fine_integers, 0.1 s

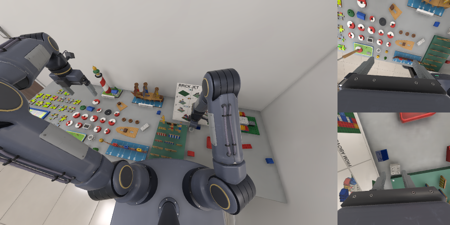R 445 -148 52, 0 0 -100, -97 26 0, 46. L 416 455 397, 0 0 -100, 0 -100 0, 110. Base. Camera 44 5 805, 56 3 -83, 6 -100 0
44512,-14789,5170,-19079,24913,-39,4552,41559,45530,39711,31413,0,-33,11000,0,0,0

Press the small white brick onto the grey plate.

44399,-14830,4818,-19077,24915,-44,4552,41562,45522,39710,31419,0,-41,11000,11,20,2
